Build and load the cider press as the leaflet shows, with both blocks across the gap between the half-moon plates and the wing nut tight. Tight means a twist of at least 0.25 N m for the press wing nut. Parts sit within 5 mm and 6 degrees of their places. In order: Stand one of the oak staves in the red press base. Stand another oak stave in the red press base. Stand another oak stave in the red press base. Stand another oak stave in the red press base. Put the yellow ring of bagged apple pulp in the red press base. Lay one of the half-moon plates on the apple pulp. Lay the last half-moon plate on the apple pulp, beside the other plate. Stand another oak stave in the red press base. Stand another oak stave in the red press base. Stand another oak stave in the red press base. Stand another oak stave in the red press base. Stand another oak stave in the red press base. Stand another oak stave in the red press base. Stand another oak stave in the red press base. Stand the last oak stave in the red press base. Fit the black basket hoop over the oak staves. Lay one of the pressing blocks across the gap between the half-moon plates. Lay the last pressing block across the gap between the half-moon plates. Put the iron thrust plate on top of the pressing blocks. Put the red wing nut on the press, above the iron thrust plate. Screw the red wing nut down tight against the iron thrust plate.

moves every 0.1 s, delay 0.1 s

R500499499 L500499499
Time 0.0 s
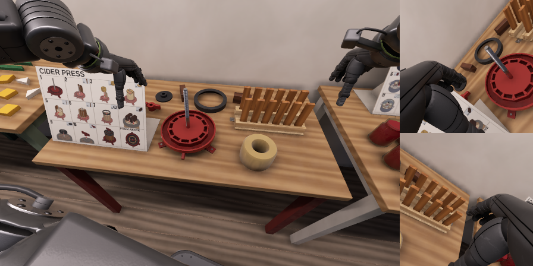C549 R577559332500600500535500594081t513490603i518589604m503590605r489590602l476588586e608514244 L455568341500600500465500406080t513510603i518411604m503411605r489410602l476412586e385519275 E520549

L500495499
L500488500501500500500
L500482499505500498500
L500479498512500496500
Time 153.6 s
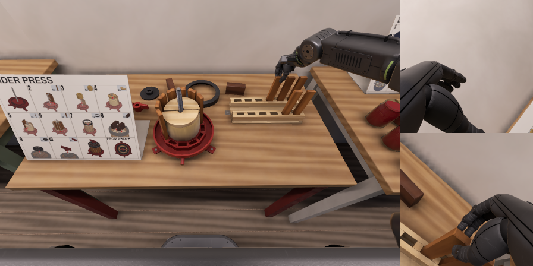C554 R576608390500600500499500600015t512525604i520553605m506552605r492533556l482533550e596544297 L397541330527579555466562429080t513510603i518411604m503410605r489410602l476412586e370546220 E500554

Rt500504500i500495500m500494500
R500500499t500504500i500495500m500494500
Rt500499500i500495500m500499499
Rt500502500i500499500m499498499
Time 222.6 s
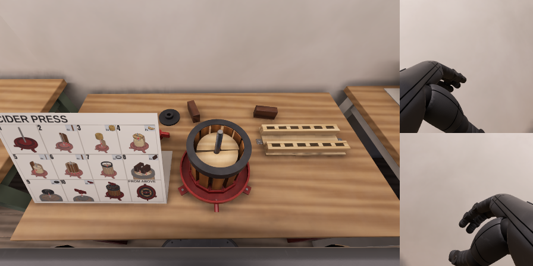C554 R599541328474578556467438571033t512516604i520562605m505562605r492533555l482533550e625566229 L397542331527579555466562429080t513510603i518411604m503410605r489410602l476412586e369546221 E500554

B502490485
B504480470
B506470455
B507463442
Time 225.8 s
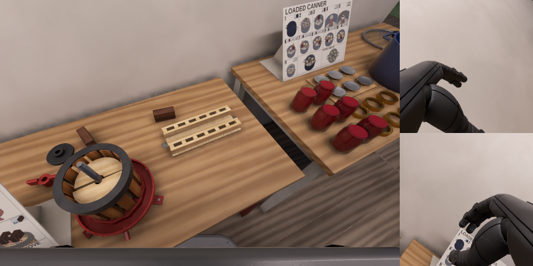C554 R599541328474578556467438571033t512516604i520562605m505562605r492533555l482533550e625566229 L397542331527579555466562429080t513511603i520411604m506411605r491466556l482467551e369546221 E500554

Le498518508
Re500502502 Le499518508
Re500502500 Le499517508
Le500517509
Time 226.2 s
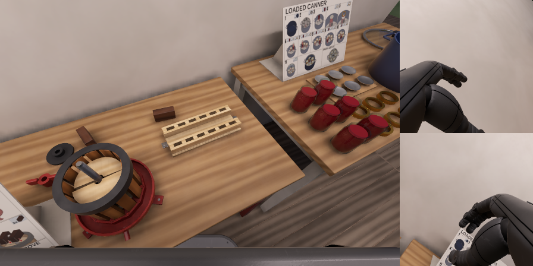C554 R599541328474578556467438571033t512516604i520562605m505562605r492533555l482533550e625566229 L397541330527579555466562429080t513511603i520411604m506411605r491466555l482467550e369552224 E500554

Le500516509
Le500516509
Le500516508
Le501517510
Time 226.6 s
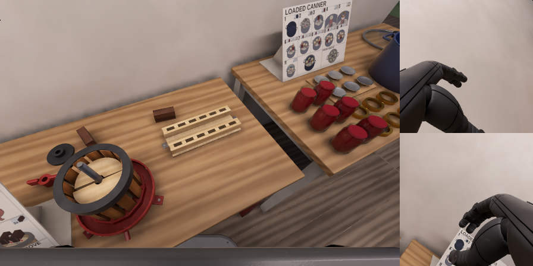C554 R599542328474578556467438571033t512516604i520562605m505562605r492533555l482533550e625566229 L397542331527579555466562429080t513511603i520411604m506411605r491466555l482467550e369558226 E500554

Le501516510
hold
hold
hold
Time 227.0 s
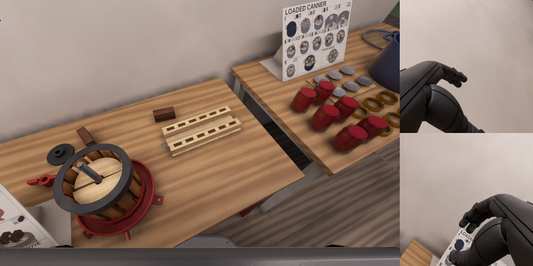C554 R599542328474578556467438571033t512516604i520562605m505562605r492533555l482533550e625566229 L397542331527579555466562429080t513511603i520411604m506411605r491466555l482467550e369562229 E500554

hold
hold
L499509501499501500500t500496501i500507501m500504500
L497521503498502501500t500491501i500512501m500509500
L494539508494504503500t500489501i500514500m500512500
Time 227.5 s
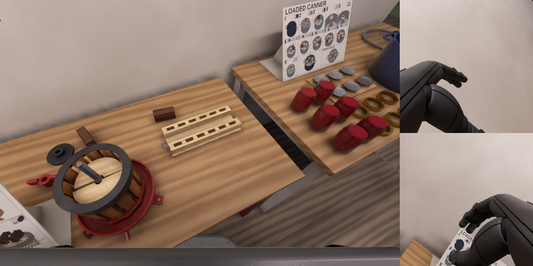C554 R599541328474578556467438571033t512516604i520562605m505562605r492533555l482533550e625566229 L397543331527579555466561429080t513508604i520416605m505413605r491466555l482467550e369562229 E500554

L491553511490506506500t500487500i500511500m500512500e499498504
L489565514486509508500t500488500i500505500m500512500e498492511
L489573516484511510500t500495500i500504500m500505500e497486517
L488577517483512511500i500501500
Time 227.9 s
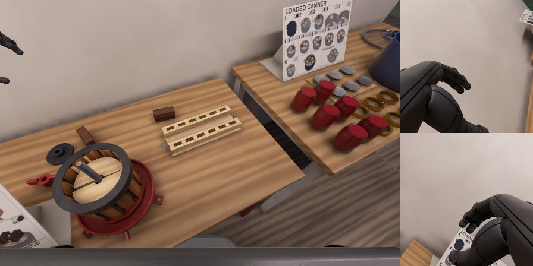C554 R599541328474578556467438571033t512516604i520562605m505562605r492533555l482533550e625566229 L394561335526586543456550425052t513493605i520428605m505428605r491466555l482467550e369560231 E500554

L488579517482512512500t500493500i500504500m500502500l501500499
L488579517483511513500t500498500i500501500l501500500
L489580517484511514500t500495500i500503500m500504500l500500499
Re499500500 L489580516484512515500t500501500i500499500m500501500l500501500e507481552
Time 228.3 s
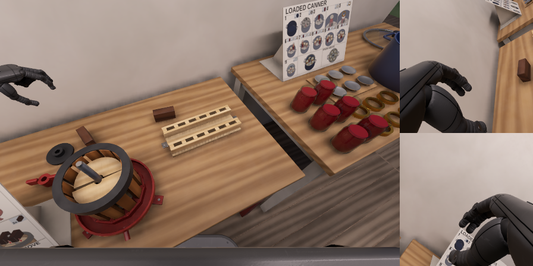C554 R599541328474578556467438571033t512516604i520562605m505562605r492533555l482533550e626566229 L390587340518596522441528425045t513489605i520431605m505431605r491466555l482467550e368551243 E500554

L490579516485512515500i500499500
L491575515487510513500t500502500
L493568514490508511500
L495553509
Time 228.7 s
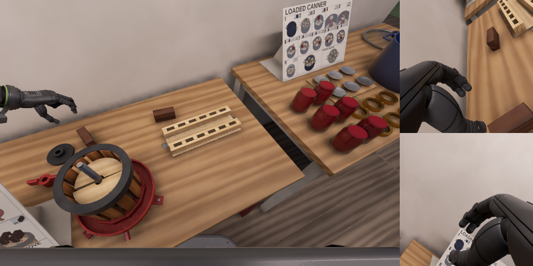C554 R599542328474578556467438571033t512516604i520562605m505562605r492533555l482533550e625567229 L386614345505600504428506431046t513490605i520431605m505431605r491466555l482468550e372550261 E500554

L498537504
L499520501500501502500
hold
hold
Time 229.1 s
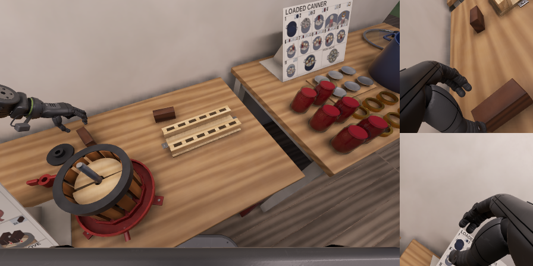C554 R599542328474578556467438571033t512516604i520562605m505562605r492533555l482533550e625567229 L385626346500600500426500433046t513490605i520431605m505431605r491466555l482468550e374553266 E500554

hold
L500500499
hold
L500505499
L500516499499499500500
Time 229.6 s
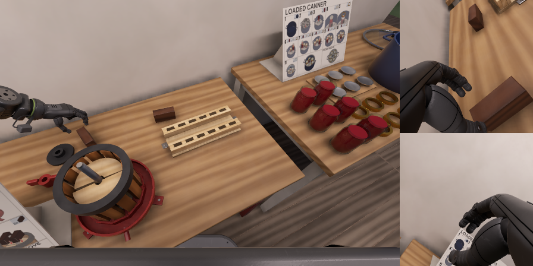C554 R599542328474578556467438571033t512516604i520562605m505562605r492533555l482533550e625567229 L385627347500600500426500433046t513490605i520431605m505431605r491466555l482468550e374553266 E500554

L500523500t500495500i500505500m500505500
L500525500
L500519500t500495500i500505500m500505500
L500511499t500496500i500505500m500505500
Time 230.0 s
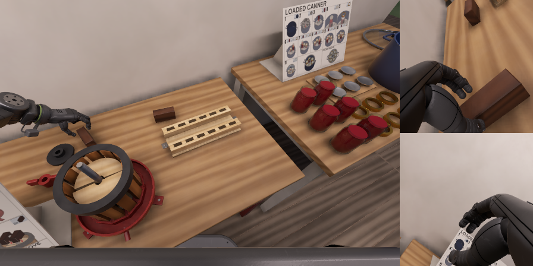C554 R599542328474578556467438571033t512516604i520562605m505562605r492533555l482533550e625567229 L385635347500600499426499432036t513485605i520436605m505437605r491466555l482468550e376556269 E500554

Lt500496500i500505500m500505500
Lt500496500i500505500m500505500
Lt500495500i500505500m500505500
Lt500495500i500505500m500505500
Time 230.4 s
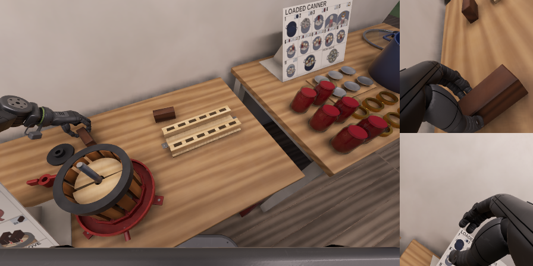C554 R599542328474578556467438571033t512516604i520562605m505562605r492533555l482533550e625567229 L385636347500600499426499432027t513482605i520442606m505442606r491466555l482468550e376557269 E500554

Lt500497499i500501499m500502499
Lt500490498i500504499m500504498r500500499l500499499
Lt501483495i499507498m500507497r500500497l501500498
Lt501481495i499508498m499509497l501500498
Lt501481495i499509498m499510497r500500498l501500498
Lr500500498l501500498
Lr500500498l500500498
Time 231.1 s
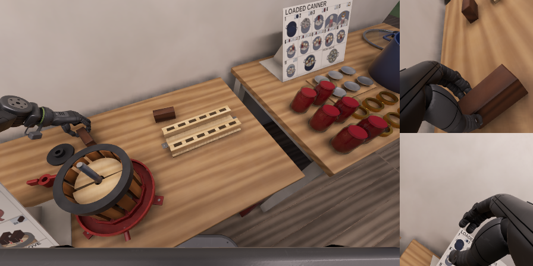C554 R599542328474578556467438571033t512516604i520562605m505562605r492533555l482533550e625567229 L385636347500600499426499432025t513480604i520442605m505443605r492466551l482467546e376557269 E500554

Lr500500498l500500498
hold
Lr500500498l500499498
hold
L500498498
Lr500499499l500499499
hold
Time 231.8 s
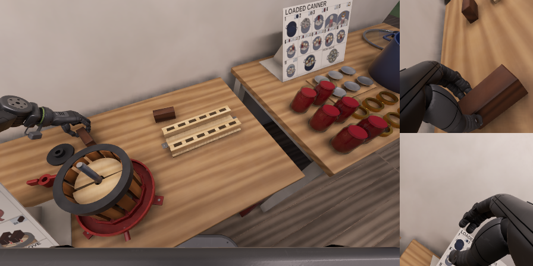C554 R599542328474578556467438571033t512516604i520562605m505562605r492533555l482533550e625567229 L385635347500600499426499432025t513480605i520442605m505443605r492466549l482466544e376557269 E500554

L500499499
hold
Lr500499499l500499499
L500498499
L500489499
L500478497
L501466490500501500500
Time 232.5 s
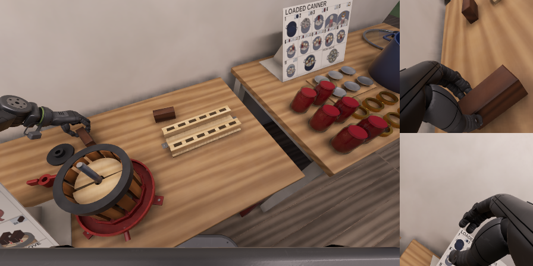C554 R599542328474578556467438571033t512516604i520562605m505562605r492533555l482533550e625567229 L385634346500600499426499432025t513480605i520442605m505443605r492465547l482465543e375556267 E500554

L501457479500502500500
L503447466500504499500
L506438454500507499500
L511433446500509499500
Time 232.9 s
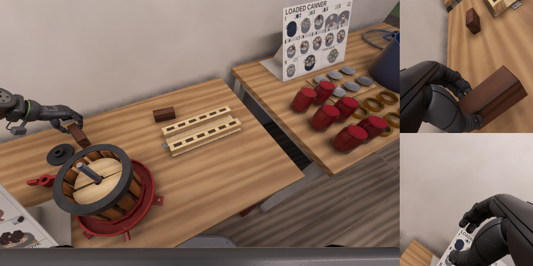C554 R599542328474578556467438571033t512516604i520562605m505562605r492533555l482533550e625567228 L385620339500600500425500434025t513480605i520442605m505443605r492465547l482465542e370551254 E500554

L516431441499509499500
L522434439499509499500
L528438437499509499500e500515448
L537444436499510499500
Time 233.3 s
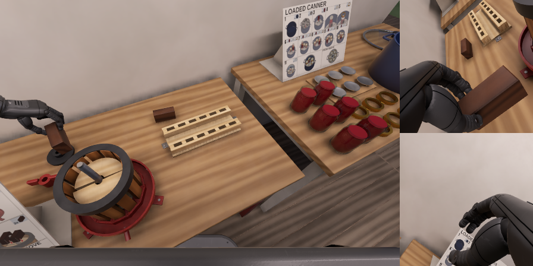C554 R599542328474578556467438571033t512516604i520562605m505562605r492533555l482533550e625567229 L391598321500600501419500442025t513480605i520443605m505443605r492465547l482465542e368553234 E500554

L545452436498510499500e504510458
L554463438498510499500e505499463
L560475443498509499500e505489467
L560488453498508499500e504484476
